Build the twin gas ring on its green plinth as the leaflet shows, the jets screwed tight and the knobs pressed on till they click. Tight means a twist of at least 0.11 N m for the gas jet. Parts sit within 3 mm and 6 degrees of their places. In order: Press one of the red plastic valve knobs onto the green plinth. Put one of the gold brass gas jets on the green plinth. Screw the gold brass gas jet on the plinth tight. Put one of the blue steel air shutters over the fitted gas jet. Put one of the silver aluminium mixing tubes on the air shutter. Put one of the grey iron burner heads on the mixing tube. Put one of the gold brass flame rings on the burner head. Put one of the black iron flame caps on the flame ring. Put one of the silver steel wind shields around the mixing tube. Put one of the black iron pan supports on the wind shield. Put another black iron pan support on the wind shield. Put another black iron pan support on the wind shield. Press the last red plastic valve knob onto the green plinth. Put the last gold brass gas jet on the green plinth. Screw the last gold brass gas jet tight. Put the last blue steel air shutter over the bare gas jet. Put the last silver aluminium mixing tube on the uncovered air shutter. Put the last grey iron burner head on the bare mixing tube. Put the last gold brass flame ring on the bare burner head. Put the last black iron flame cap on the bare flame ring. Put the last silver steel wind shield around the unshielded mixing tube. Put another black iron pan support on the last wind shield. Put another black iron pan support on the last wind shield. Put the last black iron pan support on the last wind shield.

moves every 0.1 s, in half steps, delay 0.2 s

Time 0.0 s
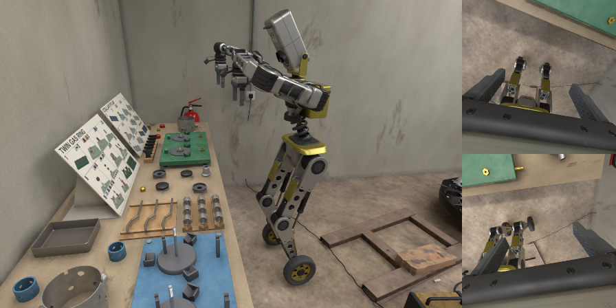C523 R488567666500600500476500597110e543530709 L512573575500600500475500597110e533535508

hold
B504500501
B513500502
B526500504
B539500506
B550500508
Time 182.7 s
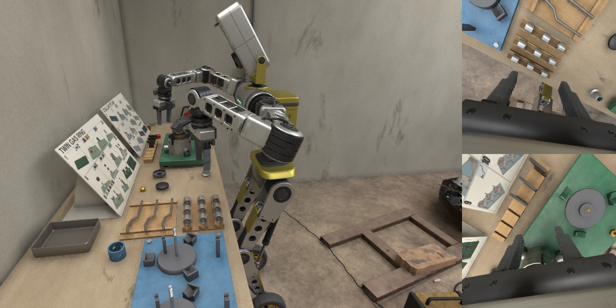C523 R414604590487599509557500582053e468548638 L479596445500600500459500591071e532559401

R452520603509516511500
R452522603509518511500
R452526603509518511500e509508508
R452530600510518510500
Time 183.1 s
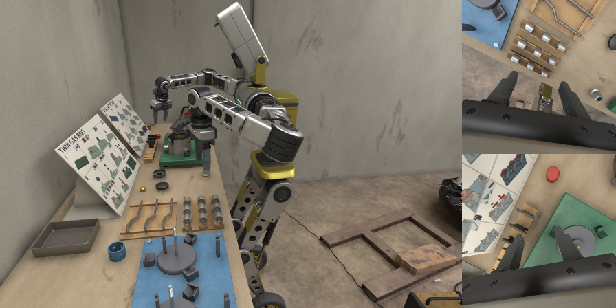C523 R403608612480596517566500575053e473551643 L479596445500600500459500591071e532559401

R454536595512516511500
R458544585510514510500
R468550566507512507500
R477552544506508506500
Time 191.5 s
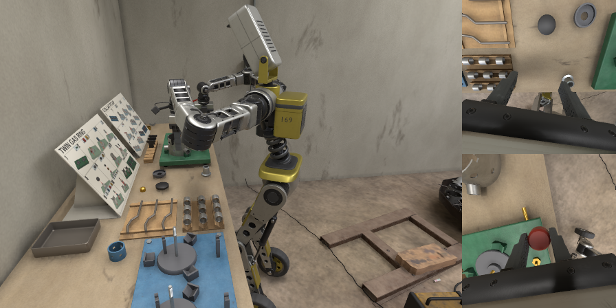C523 R463618637497598520599500513035e530552654 L455596486500600500510500599071e479559420

R487524435
R490526452
R495524473
R498520490
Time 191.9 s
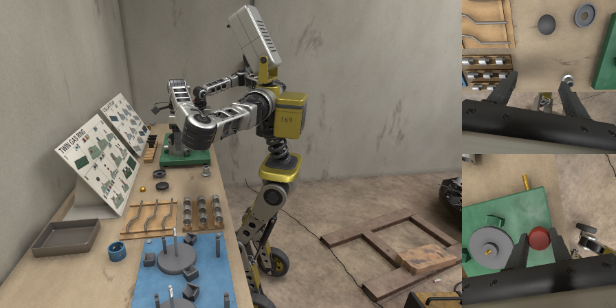C523 R460622622498598521599500513035e520553649 L455596485500600500510500599071e479559420

R499512499
hold
R500498500500498500500
hold
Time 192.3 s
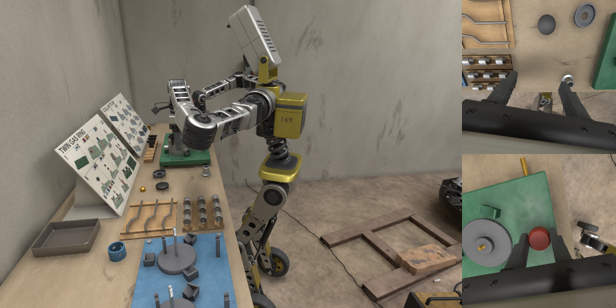C523 R459627618498598520599500513035e518555648 L455596486500600500510500599071e479559420

hold
hold
R499502501
R499504501
R500508500
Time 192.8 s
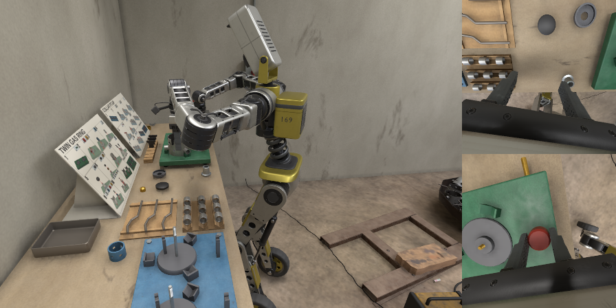C523 R459626618497598520599500514035e518555648 L455596486500600500510500599071e479559420

R500510500
R500510500
R500512500
R501514501
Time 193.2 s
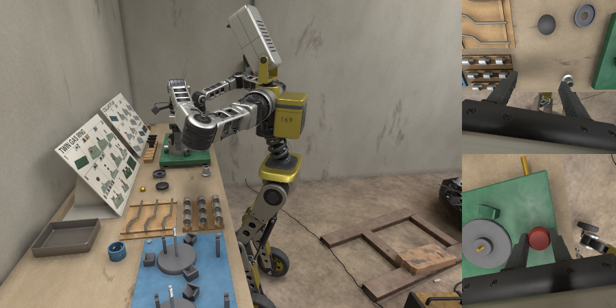C523 R459628618497598520599500514035e517556648 L455596486500600500510500599071e479559420

R500512500
R500510500
hold
hold
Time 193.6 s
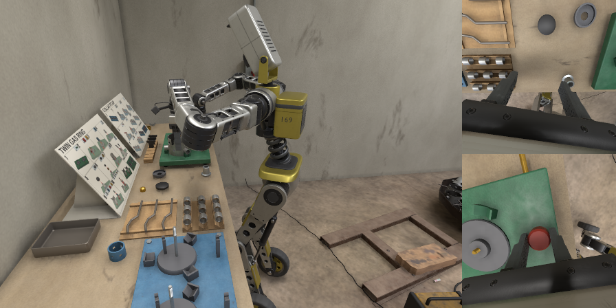C523 R459630618497598520599500514035e517557648 L455596486500600500510500599071e479559420

R500502503
R500498503
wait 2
R499498501500500500518
hold
R500498500
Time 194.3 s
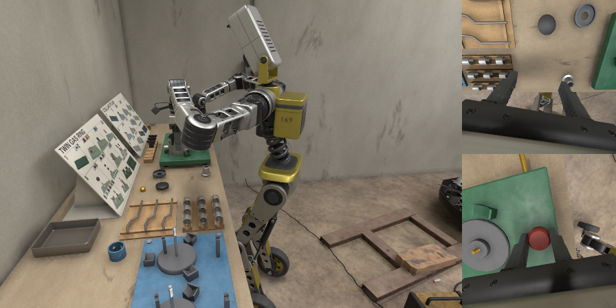C523 R459631618497598520599500514035e517557648 L455596485500600500510500599071e479559420

hold
R500496500 L497502500500500500471
R500484500 L490506499
R503468500e503478500 L479514499500496503500
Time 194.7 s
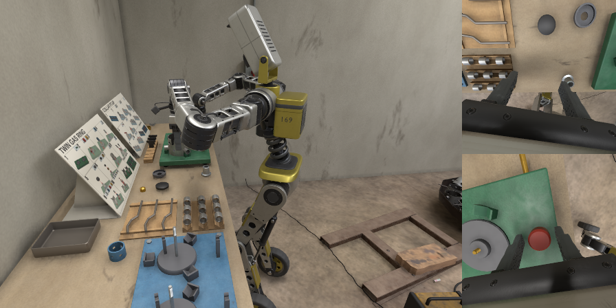C523 R459630618497598520599500514053e517557648 L455596486500600500510500599071e479559420

R516450504499498499500 L463522498500490508500
R533436506497494500500 L450528497502486513500
R557434513493488499500 L439536497500480517500
R578436516491484497500 L429542496499476521500
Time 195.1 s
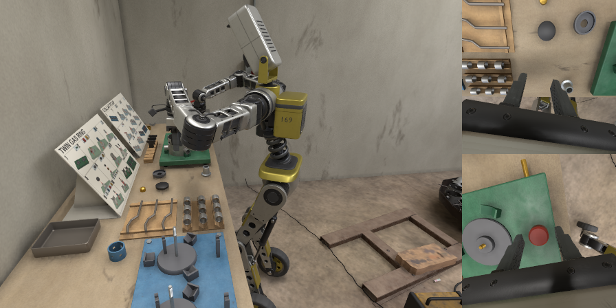C523 R460624619497598520599500515053e519553649 L450598485498600500507500600042e479560421

R590442519490482496500 L422546495498474523500
R592444519489480495500 L422548492498472523500
R595448519489480495500 L422550492496472524500
R597450520489480495500 L426550494496474524500
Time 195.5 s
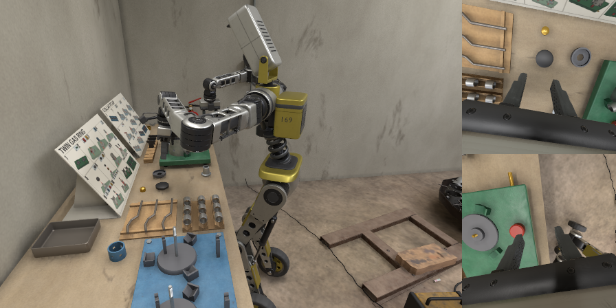C523 R476610622496599514597500525053e536549656 L435607484484599498490501600042e477561422

R597454520489480495500 L433548495495476523500
R592458519490480493500 L442546495495478520500
R581468516491484495500 L455540496496482516500
R567480514494488494500 L467536497496486510500
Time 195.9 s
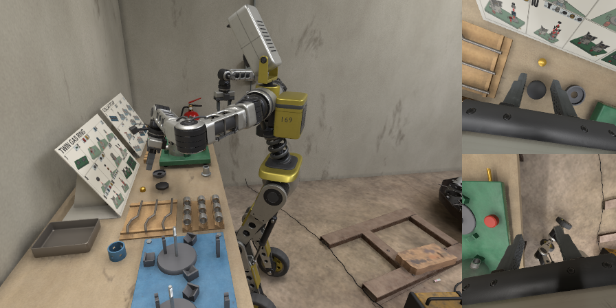C523 R496599626497600505592500539053e559550661 L420618483469595490471500596042e472565425

R550496511 L480530498497492506500
R531508508499496499500 L489522500499496504500
R514508502499498499500 L496512499
hold
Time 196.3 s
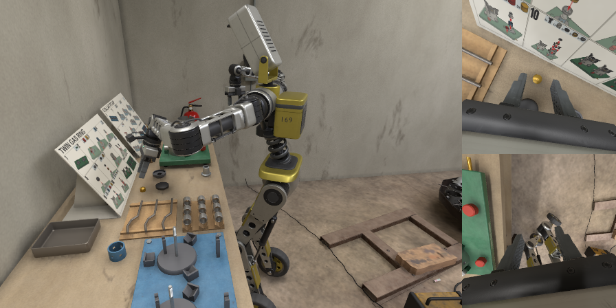C523 R511594629500600501588500548053e574555660 L412626482463592484461500592042e468568429

hold
hold
L499512501
L497528500
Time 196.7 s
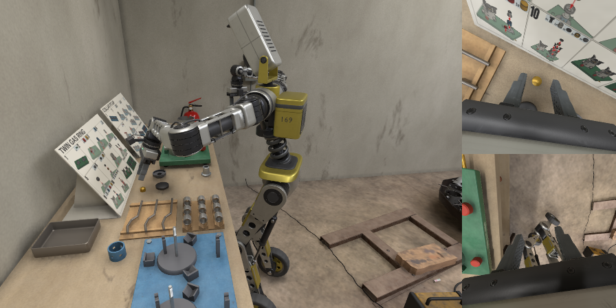C523 R512595629500600500587500548053e576556659 L412627482463591484461500592042e468568429

L497542500
L499550501
L500546500e494506506
L500538500
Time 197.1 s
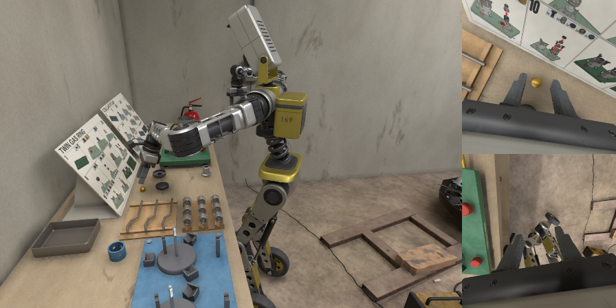C523 R512595629500600500588500548053e576556659 L411633482463591484461500592042e468570430

L500524500
L500518500
L500510500
hold
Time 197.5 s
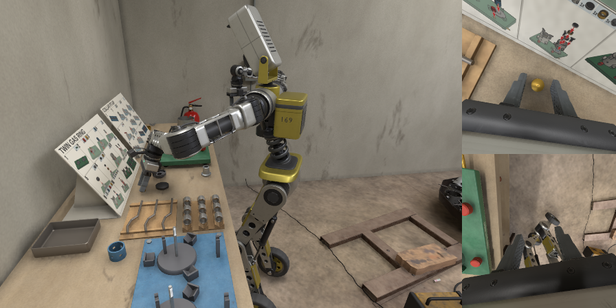C523 R512595629500600500588500548053e576556659 L411641482462591484461500592042e467571431

hold
L500500500500500500460
L500500500500500500460
L500500500500500500476
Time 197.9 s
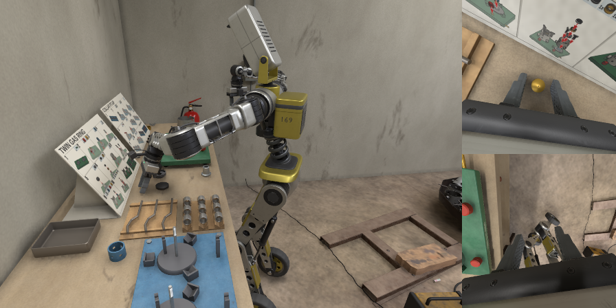C523 R512595629500600500588500548053e576556659 L411642482463591484461500592042e467572431

hold
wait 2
L500482500
L500462500
L500438503500504500500
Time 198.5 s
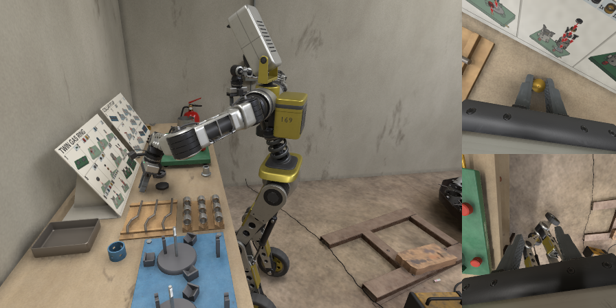C523 R512595629500600500588500548053e576556659 L411642482463591484461500592021e466572431

L499420513500508500500
L495410534500514500500
L492412558500520500500
L490428584500526500500
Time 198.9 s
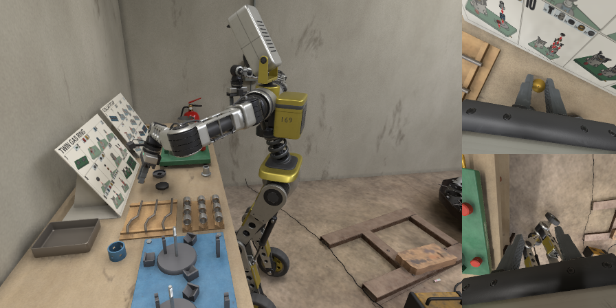C523 R512595629500600500588500548053e576556659 L411630483462591485464500593021e468568430

L487448601500530500500
L485468609500532500500
L483482614500532500500e450492574
L488494618500532500500e453496582
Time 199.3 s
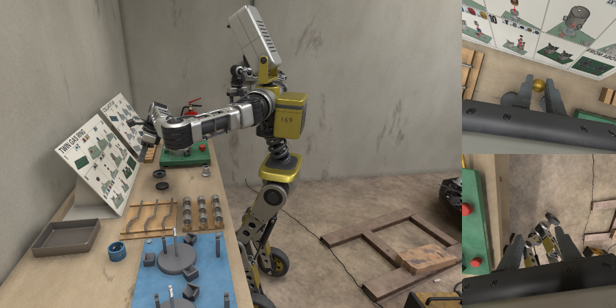C523 R512595629500600500588500548053e576556659 L409615500460591492481500598021e460566438

L490496618500532500500
L495500616501532501500
L499500617501532501500
L505500617500532500500
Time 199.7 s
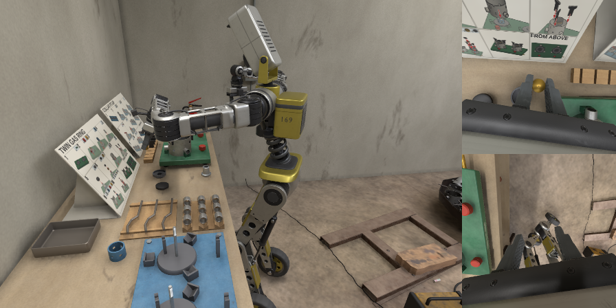C523 R512595629500600500588500548053e576556659 L406612525460592501505501600021e450566455

L510498617500532500500
L517500616501532501500
L524500614501532501500
L530500614501532501500
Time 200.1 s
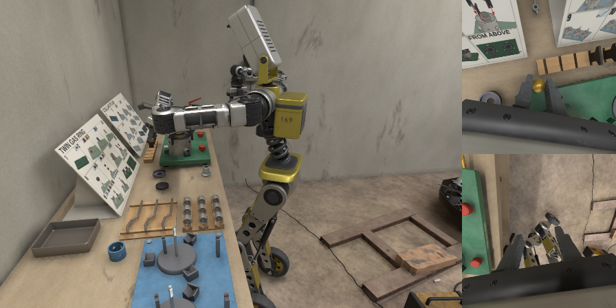C523 R512595629500600500588500548053e576556659 L407612550461592511528501596021e445566474

L536498614501532501500
L541500611500532500500
L544500608500532500500
L544504608500532500500
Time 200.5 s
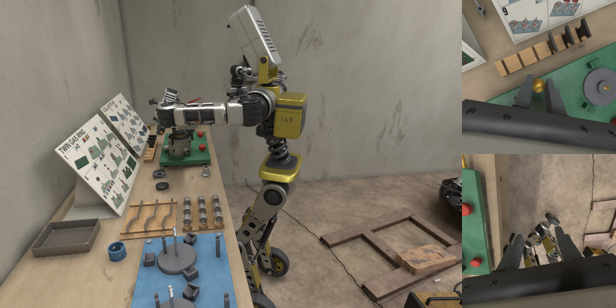C523 R512595629500600500588500548053e576556659 L413612575464591520550500586021e445566492

L545508606503532500500
L545518601503528500500
L541528591501524501500
L532540571500516500500
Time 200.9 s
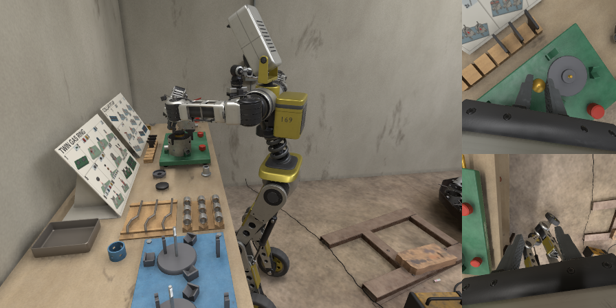C523 R512595629500600500588500548053e576556659 L423613598471591528570500572021e449566511

L521546548500510500500
R500500500 L509540522
L502530507
hold
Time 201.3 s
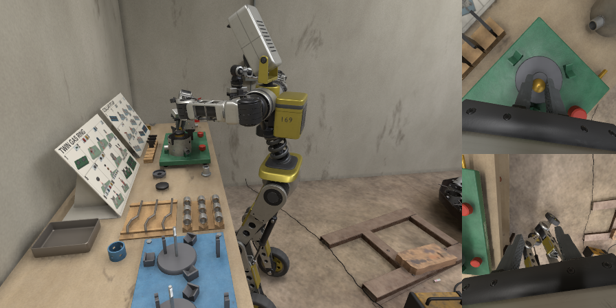C523 R512595629500600500588500548053e576556659 L430621614475591532578500562021e457569525

L500504500500502500500
hold
L501500499500500500500
hold
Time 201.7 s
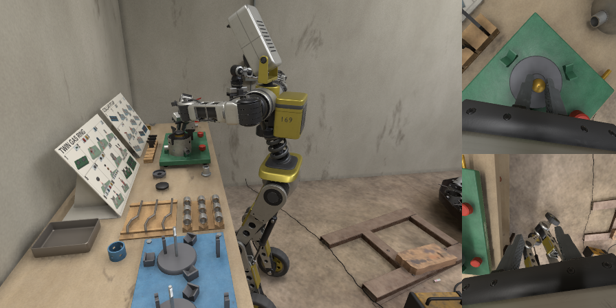C523 R512595629500600500587500548053e576556659 L431625615475591532579500561021e458571526

L499500499
hold
hold
L499502499
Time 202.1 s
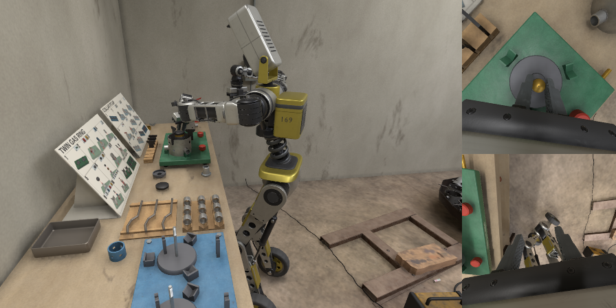C523 R512595629500600500588500548053e576556659 L431625615475591532579500561021e458571526

L499506499
L500510500
L501512501
L501512501
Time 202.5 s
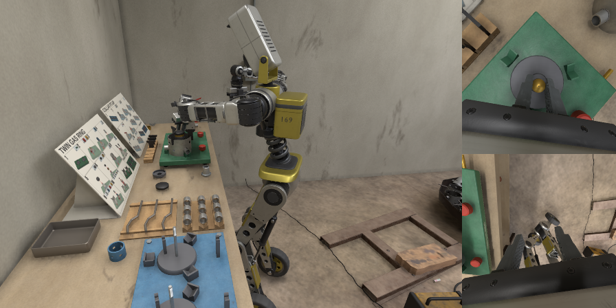C523 R512595629500600500588500548053e576556659 L430626614475591532579500561021e458572526

L499512499
hold
hold
L501504499500500500521
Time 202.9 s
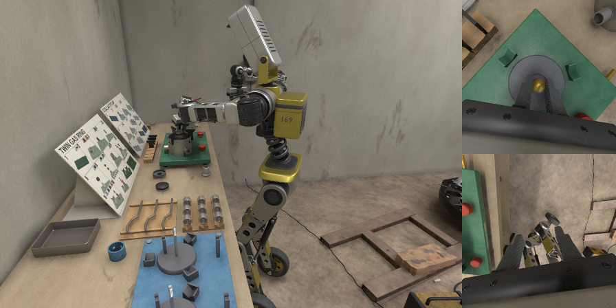C523 R512595629500600500588500548053e576556659 L430628615475591532579500561021e458573526

hold
L500500500
hold
R496502499500500500483 L500492500
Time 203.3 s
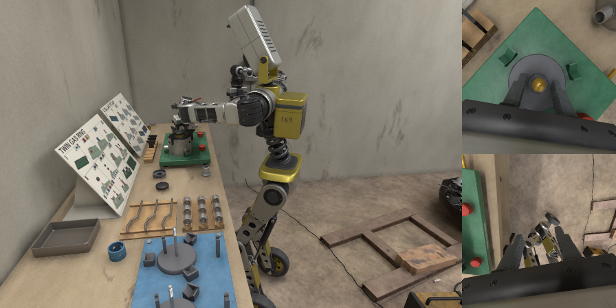C523 R512595629500600500588500548053e576556659 L431628615475591532579500561042e458573526

R487504499 L500476500
R477506498500498500500 L498454496
R467508494500496500500 L501432487499496499500
R457510490500492500500e459480505 L506422467497492497500
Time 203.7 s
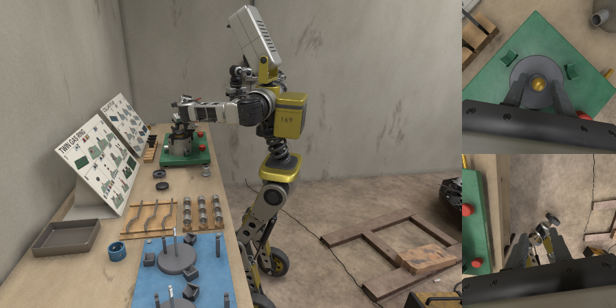C523 R511596629500600500587500549036e575556660 L430625614475591532579500561042e458572526

R447512489500488500500 L511424439494488494500e469468451
R439514489501484501500 L515434415493484493500
R433516486500482500500 L516448399493480493500
R430516486500480500500 L520462392491480492500
